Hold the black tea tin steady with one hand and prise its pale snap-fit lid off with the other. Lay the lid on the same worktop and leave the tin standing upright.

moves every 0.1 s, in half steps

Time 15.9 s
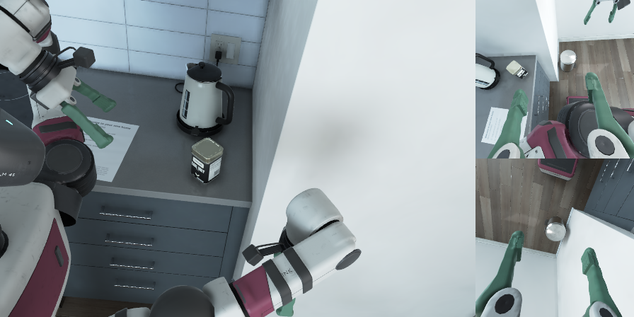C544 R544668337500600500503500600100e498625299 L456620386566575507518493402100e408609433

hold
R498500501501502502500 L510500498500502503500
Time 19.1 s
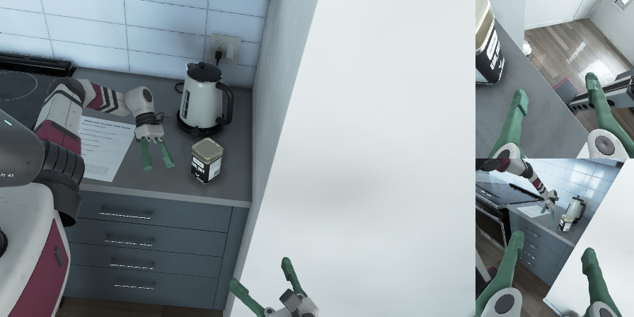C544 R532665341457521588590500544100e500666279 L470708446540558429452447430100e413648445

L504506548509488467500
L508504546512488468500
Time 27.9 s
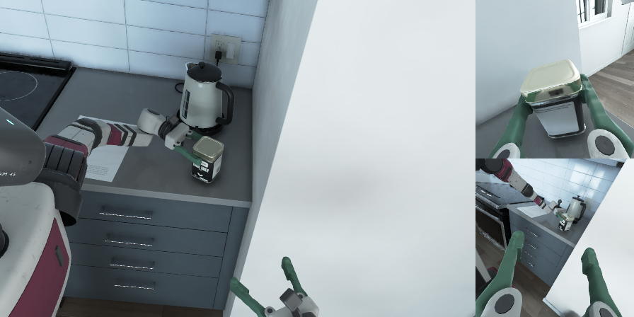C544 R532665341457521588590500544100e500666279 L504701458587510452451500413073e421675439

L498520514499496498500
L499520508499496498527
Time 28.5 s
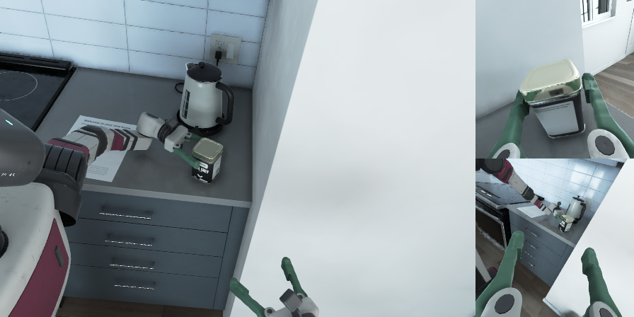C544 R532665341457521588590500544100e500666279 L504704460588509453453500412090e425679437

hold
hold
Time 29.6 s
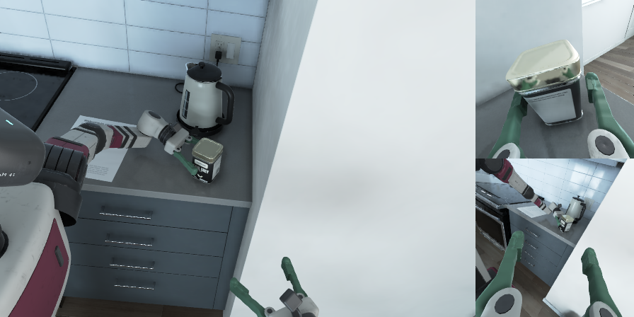C544 R532665341457521588590500544100e500666279 L503711460586525455453500412100e424678438

L498514501504500509500
hold
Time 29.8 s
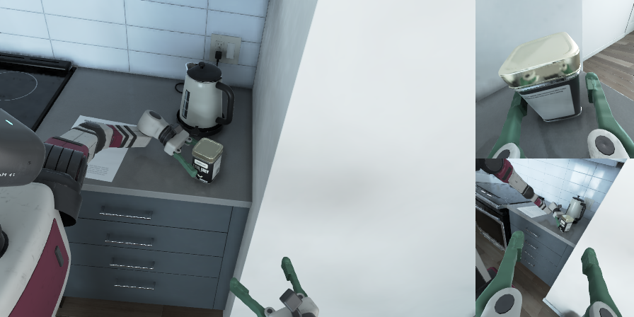C544 R532665341457521588590500544100e500666279 L503714460584530455453500412100e424677438

hold
L500500500500500500460
L500500500500500500460
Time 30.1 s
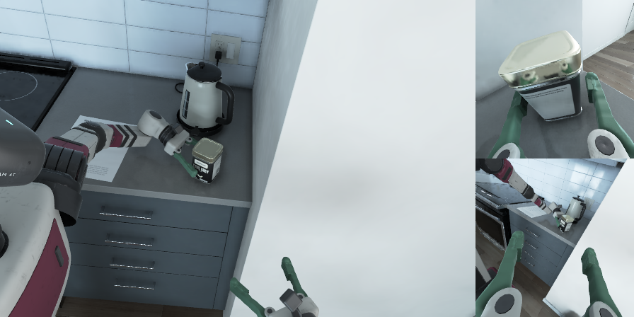C544 R532665341457521588590500544100e500666279 L503714460584531455453500412100e424677438

L500500500500500500460
hold
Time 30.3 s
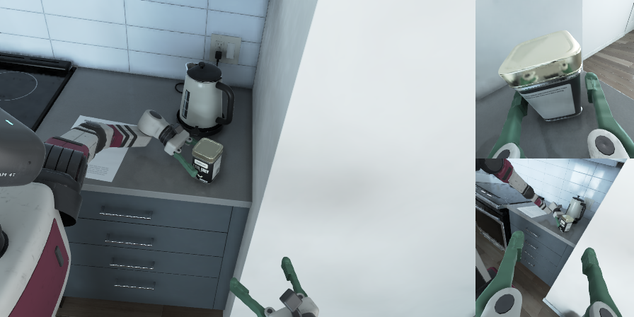C544 R532665341457521588590500544100e500666279 L503714460584531455453500412098e424677438

L499498498500500500460
L499498498500500500460
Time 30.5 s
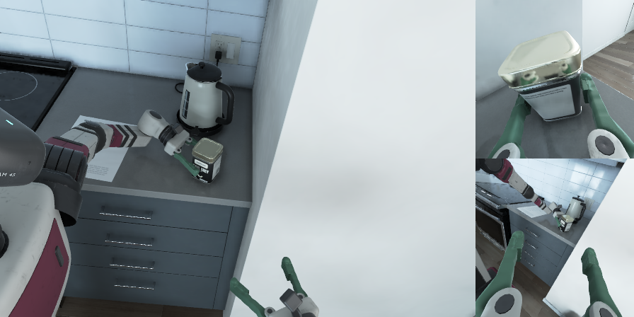C544 R532665341457521588590500544100e500666279 L503714460584531455453500412079e424677438

L500500500500500500460
L500500500500500500460
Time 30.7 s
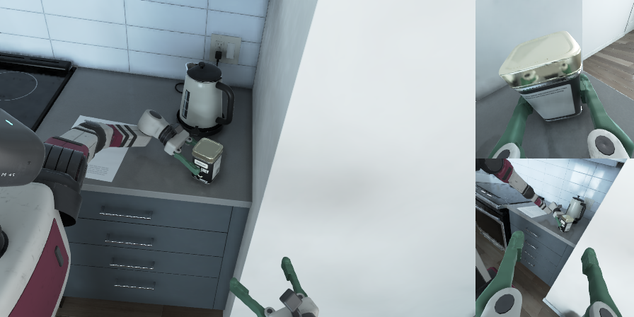C544 R532665341457521588590500544100e500666279 L503714460584531455453500412073e424677438

L500500500500500500490
L500500500500500500490
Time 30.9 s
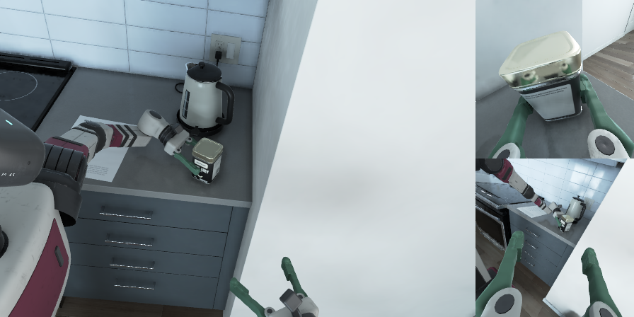C544 R532665341457521588590500544100e500666279 L503714460584531455453500412073e424677438

L500500500500500500490
hold
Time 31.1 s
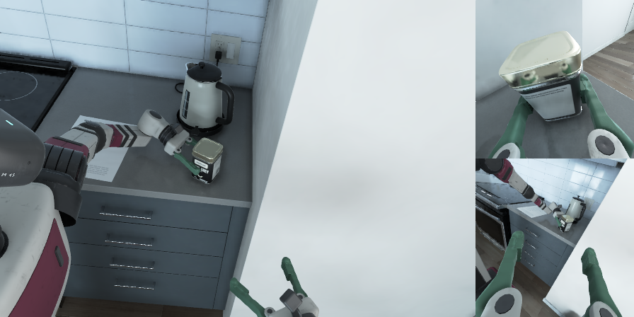C544 R532665341457521588590500544100e500666279 L503714460584531455453500412073e424677438

hold
hold
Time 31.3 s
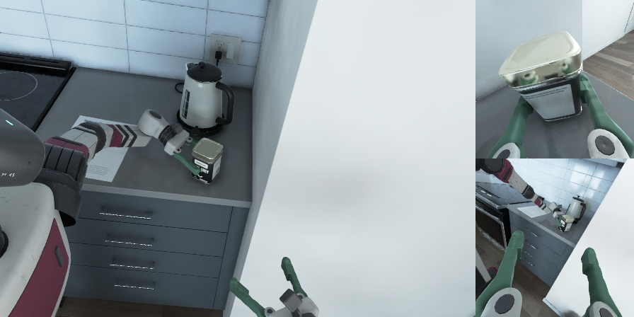C544 R532665341457521588590500544100e500666279 L503714460584531455453500412073e424677438

L503482493500502500500
L505464482500506500500
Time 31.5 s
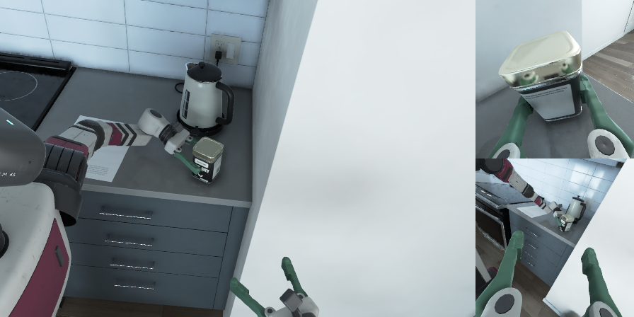C544 R532665341457521588590500544100e500666279 L503713460584531455453500412073e423676438

L507452458500514500500
L510448434499520498500
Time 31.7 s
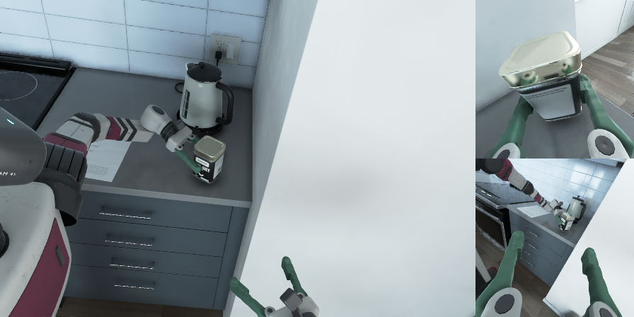C544 R532665342457521588590500544100e500666279 L505706454580532450447500415073e420671440

L514454415499526498500
L517464405499528498500
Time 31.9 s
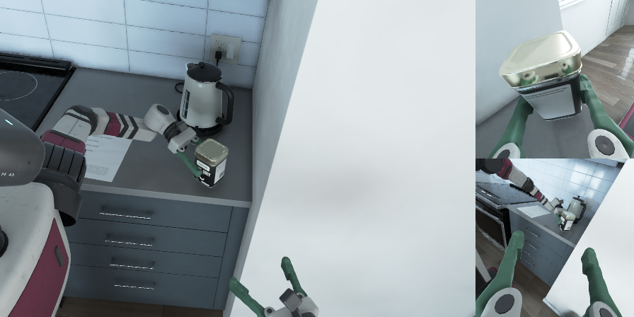C544 R532665341457521588590500544100e500666279 L506702444575531442439500421073e418667442

L517472403500526500500
L516476401500526500500
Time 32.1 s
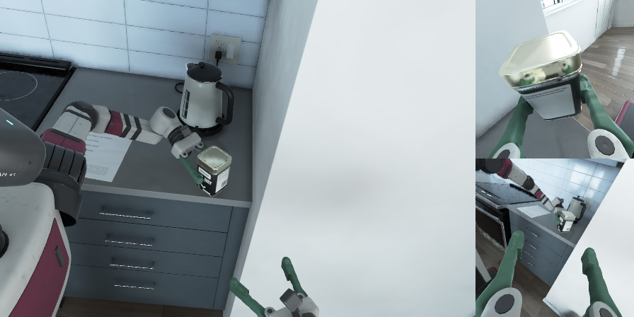C544 R532665341457521588590500544100e500666279 L508699433569532435432500427073e418664443

L516480401500524500500
L518482400499522498500
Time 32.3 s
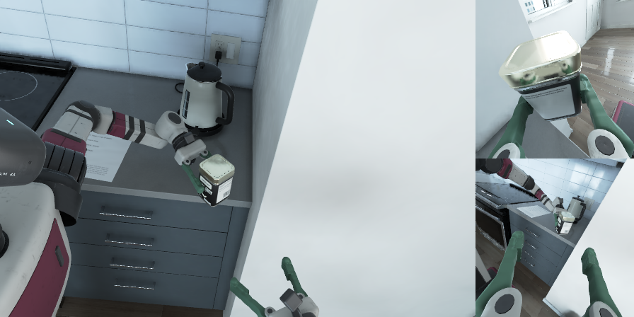C544 R532665341457521588590500544100e500666279 L510697423563531429425500433073e420664443

L519486399499520498500
L518488400500520500500
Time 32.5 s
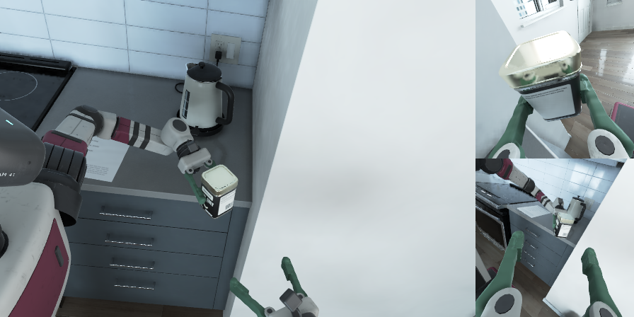C544 R532665341457521588590500544100e500666279 L512696414559531426422500438073e421667442

L518488400500518500500
L521490400500516500500
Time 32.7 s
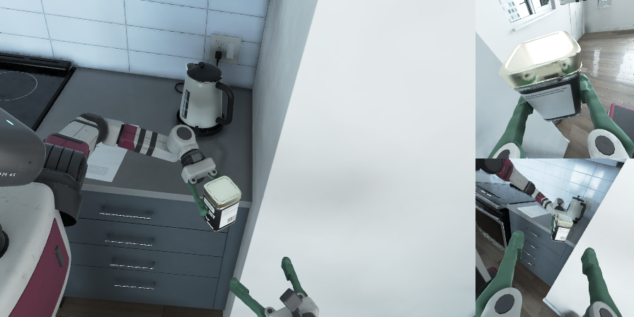C544 R532665341457521588590500544100e500666279 L514695400553531421417500444073e424671441

L521490400500514500500
L518490400500514500500
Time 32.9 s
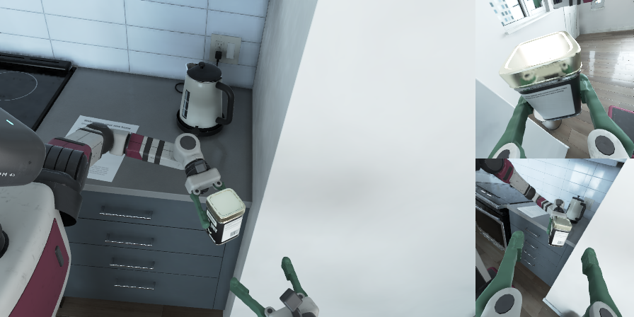C544 R532665341457521588590500544100e500666279 L516694389549531418414500449073e429678438

L518492400500512500500
L521492400500510500500
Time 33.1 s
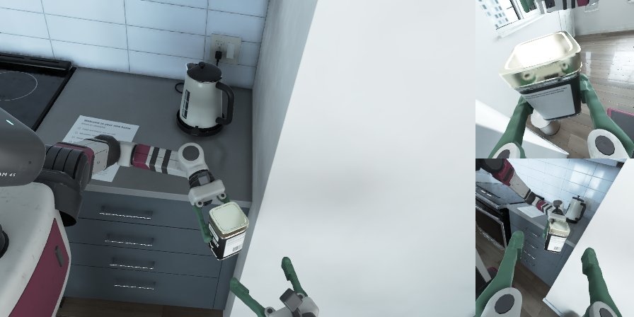C544 R532665341457521588590500544100e500666279 L518693378545531416412500452073e434684434

L521492407500508500500
L519492416
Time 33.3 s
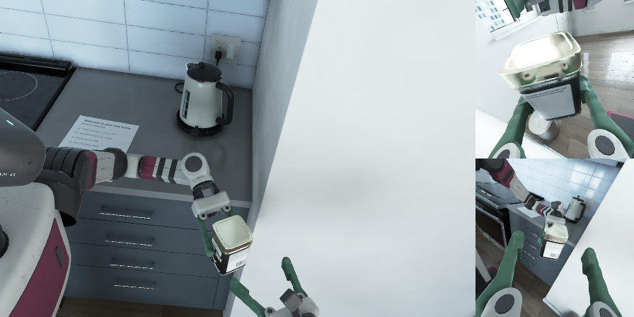C544 R532665341457521588590500544100e500666279 L520693371543531415411500454073e440690429

L515492434500502500500
L510494454500502500500
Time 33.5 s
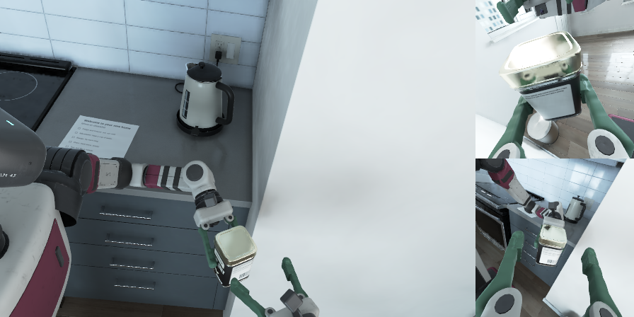C544 R532665341457521588590500544100e500666279 L522692362543531415411500455073e444694424

L504498478
L501498494
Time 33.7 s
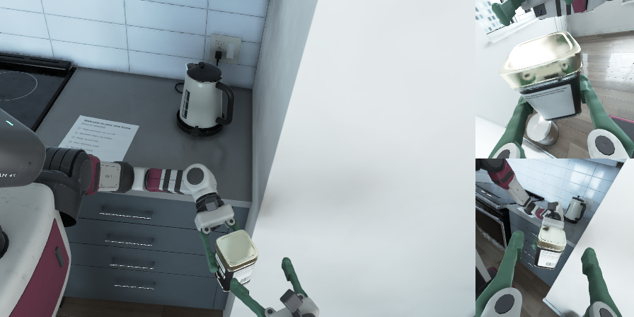C544 R532665341457521588590500544100e500666279 L522692360542531415410500456073e446696422

hold
L500500500
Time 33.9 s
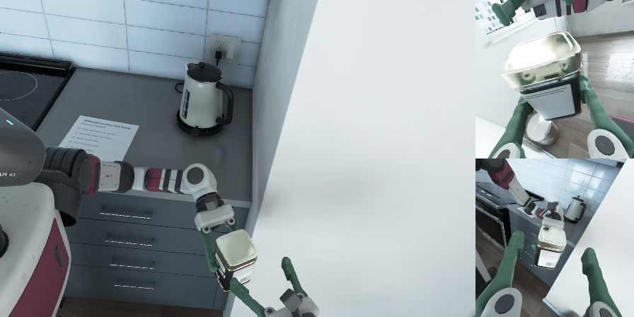C544 R532665341457521588590500544100e500666279 L522692360542531415410500456073e446696422

R498502501
R494518512
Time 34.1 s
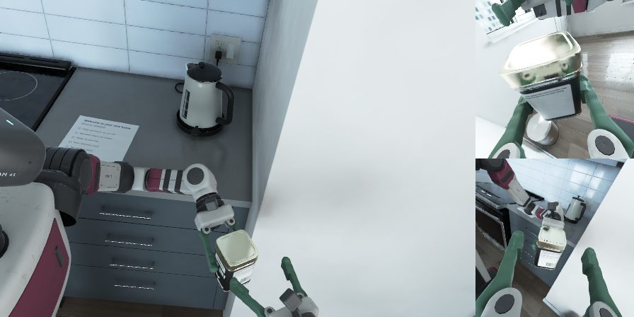C544 R532666342457521588590500544100e500666279 L522692360542531415410500456073e446696422

R486534525500498500500
R481542540500496500500
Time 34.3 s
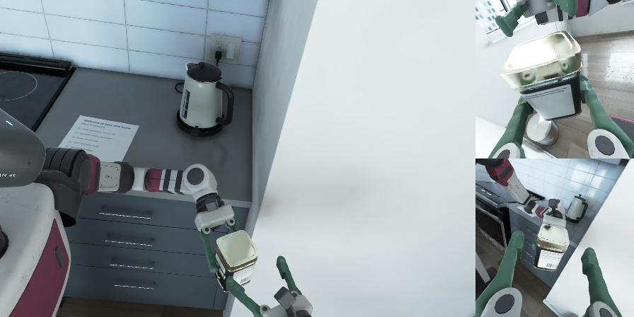C544 R530669344456521587589500545100e498668280 L522692360542531415410500456073e446696422

R478544549500494500500
R478532545
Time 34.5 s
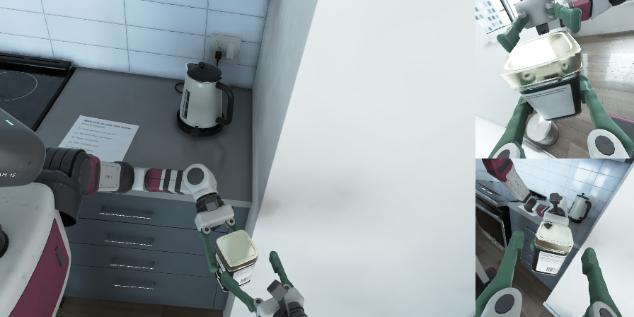C544 R527675351453520586588500548100e497669284 L522692360542531415410500456073e446696422

R480516538
R483508531
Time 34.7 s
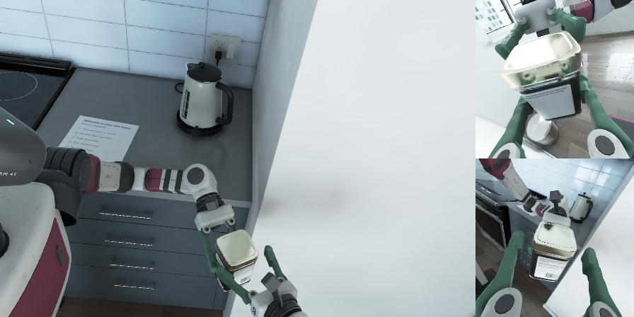C544 R525676355453521586588500548100e496671286 L522692360542531415410500456073e446696422

R484502526 L499498498
R490500514
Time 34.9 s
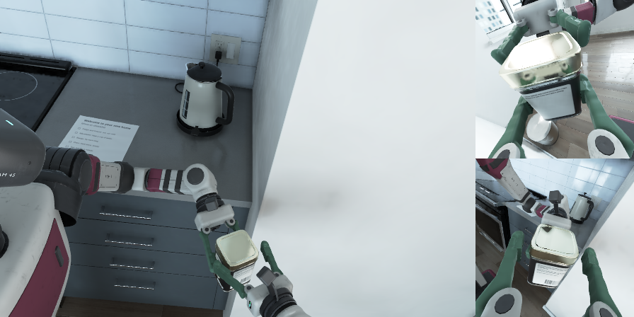C544 R524676357454521586588500547100e495672288 L522692360542531415410500456073e446696422

R496500505
hold
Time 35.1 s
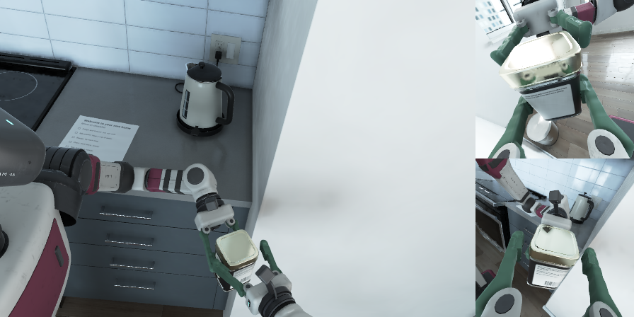C544 R524677358454521586588500547100e495672288 L522692360542531415410500456073e446696422

R500500500500500500460
R499500498500500500460
R499498498500500500460
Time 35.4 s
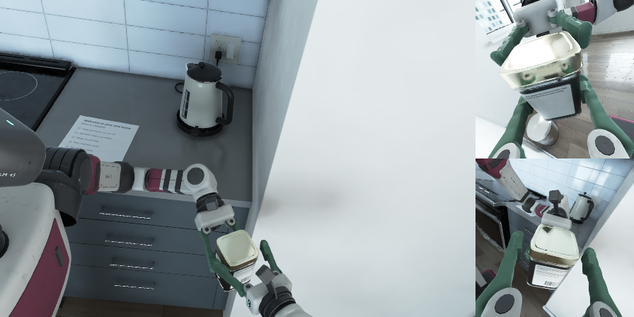C544 R524677358454521586588500547100e495672288 L522692360542531415410500456073e446696422

hold
R500500500500500500460
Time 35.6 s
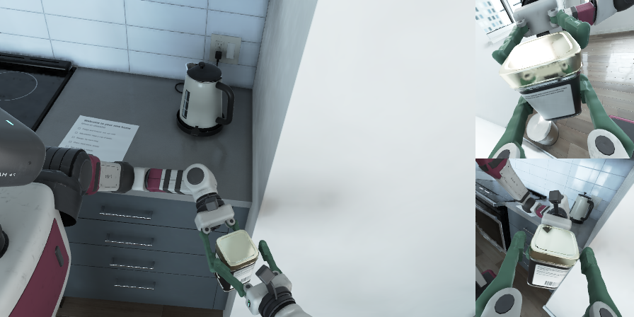C544 R524676358454521586588500547091e495672288 L522692360542531415410500456073e446696422

R500500500500500500460
R500500500500500500460
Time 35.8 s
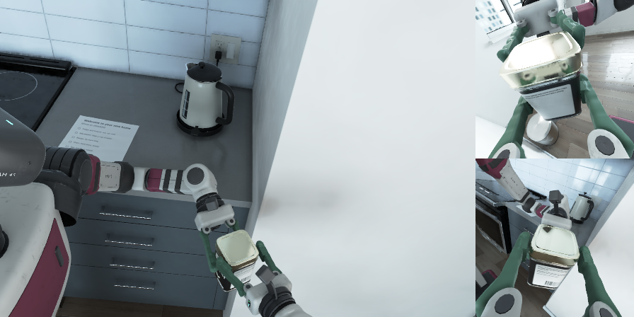C544 R524677358454521586588500547081e495672288 L522692360542531415410500455073e446696422

R500498500500500500490
R499498498500500500490
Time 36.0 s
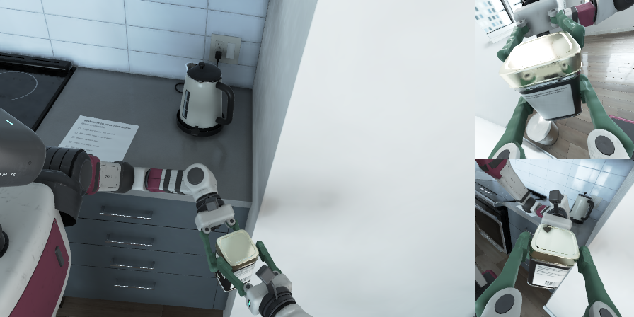C544 R524677358454521586588501547080e495672288 L522692360542531415410500455073e446696422

R499500498500500500490
hold
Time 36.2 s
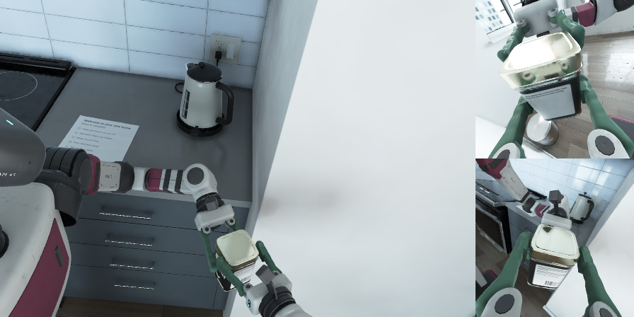C544 R524677358454521586588500547080e495672288 L522692360542531415410500455073e446696422

hold
hold
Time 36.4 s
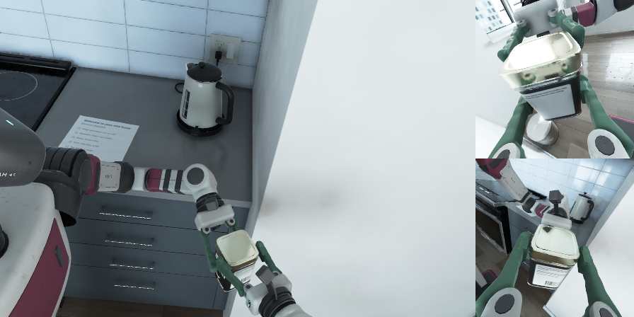C544 R524677358454521586588501547080e495672288 L522692360542531415410500455073e446696422

R500498500
hold
hold
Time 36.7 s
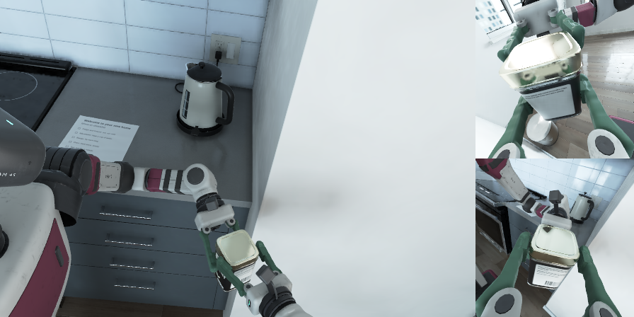C544 R524677358454521586588501547080e495672288 L522692360542531415411500455073e446696422

hold
R500492500
R500484500
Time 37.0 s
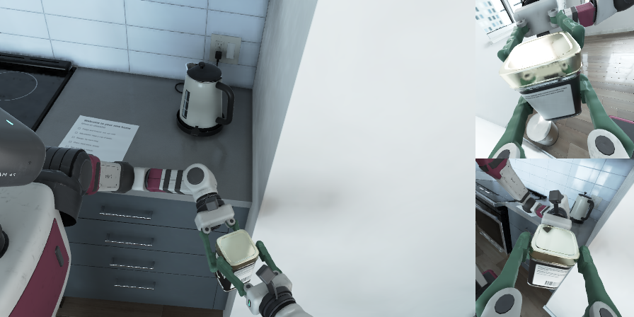C544 R524676358454521586588501547080e495672288 L522691360542531415410500455073e446696422

R499478498502500499500
R499472498
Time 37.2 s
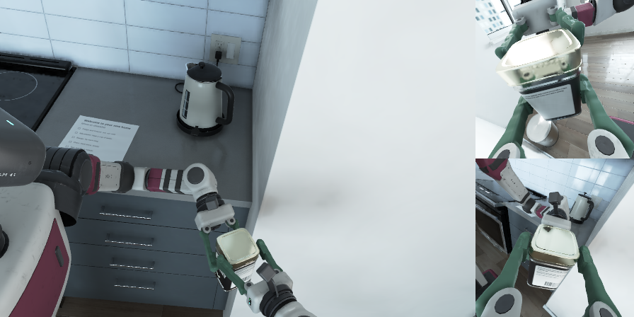C544 R524674358454521586588500547080e495671288 L522691360542531415410500455073e446696422

R499470498
R500462500
